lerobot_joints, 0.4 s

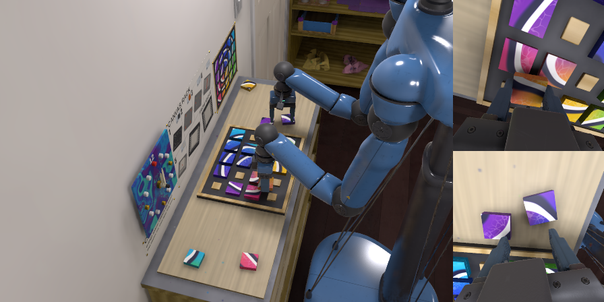R joints 9 4 110 0 -113 64, 443 -272 60, 1 0 -100, -96 -29 -1, 67. L joints -23 5 108 0 -113 33, 423 69 59, 0 1 -100, 16 -99 -1, 50. Torso joints 737. Base. Camera 162 1114 1299, 25 -66 -71, -95 -30 -6
{"right_j1.pos": 9.0, "right_j2.pos": 3.6, "right_j3.pos": 109.7, "right_j4.pos": 0.3, "right_j5.pos": -113.0, "right_j6.pos": 64.4, "right_grip.pos": 72, "left_j1.pos": -23.4, "left_j2.pos": 4.7, "left_j3.pos": 108.3, "left_j4.pos": -0.5, "left_j5.pos": -113.2, "left_j6.pos": 32.6, "left_grip.pos": 54, "t1.pos": 736.6, "forward.pos": 0.0, "left.pos": 0.0, "turn_left.pos": 0.0}

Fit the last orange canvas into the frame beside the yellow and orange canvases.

{"right_j1.pos": 16.4, "right_j2.pos": 3.0, "right_j3.pos": 110.4, "right_j4.pos": -0.2, "right_j5.pos": -113.3, "right_j6.pos": 53.9, "right_grip.pos": 72, "left_j1.pos": -30.2, "left_j2.pos": 3.1, "left_j3.pos": 110.1, "left_j4.pos": -0.3, "left_j5.pos": -113.4, "left_j6.pos": 30.5, "left_grip.pos": 47, "t1.pos": 736.6, "forward.pos": -0.1, "left.pos": -0.2, "turn_left.pos": 0.0}
